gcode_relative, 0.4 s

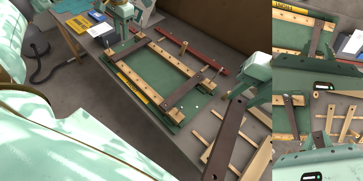R 430 -100 991, 1 1 -100, 1 -100 -1, 33. L 502 356 959, -1 1 -100, 26 97 1, 42. Base. Head 35 59. Camera 150 36 1286, 42 30 -86, 57 -82 0

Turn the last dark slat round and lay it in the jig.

T1 G91 G1 X0.3 Y0.5 Z-0.3 A-0.1 B0.2 C0.0 S23.9
M100 (base) 24.4 68.3 -2.9
